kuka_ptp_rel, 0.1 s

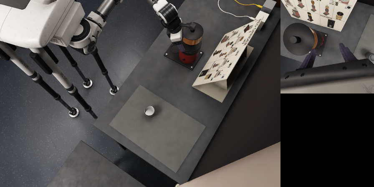R joints -78 103 70 112 -94 -90 -53, 713 158 288, 33 8 -94, 27 -96 1, 71. Torso joints 634. Base. Camera 834 -534 1324, -20 33 -92, 94 34 -8

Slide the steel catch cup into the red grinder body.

PTP_REL {A1 0.84, A2 -0.84, A3 0.65, A4 2.74, A5 0.85, A6 0.94, A7 -1.10}
GRIP(72.9)
